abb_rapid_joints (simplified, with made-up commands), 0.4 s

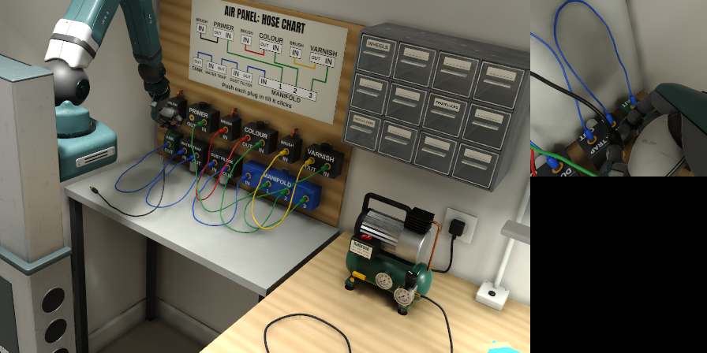R joints -13 33 125 -9 -93, 551 82 214, 57 -48 -67, 9 84 -54, 3, tips 18 34 106, 18 58 108, 7 45 63. Torso joints 770. Camera -746 -1068 897, 77 47 -43, 56 -82 10
MoveAbsJ [-13.4,33.3,124.5,-9.2,-92.9], v10, fine, tool0;
g_MoveTo 2.7;
Set_thumb [17.8,33.6,106.3];
Set_index [18.3,57.7,108.3];
Set_middle [6.7,45.0,63.1];
Set_torso [769.6];

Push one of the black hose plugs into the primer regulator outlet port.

MoveAbsJ [-14.5,40.0,110.3,-0.5,-95.1], v200, fine, tool0;
g_MoveTo 0.0;
Set_thumb [18.1,39.9,103.7];
Set_index [19.4,50.4,104.5];
Set_middle [6.8,45.0,63.0];
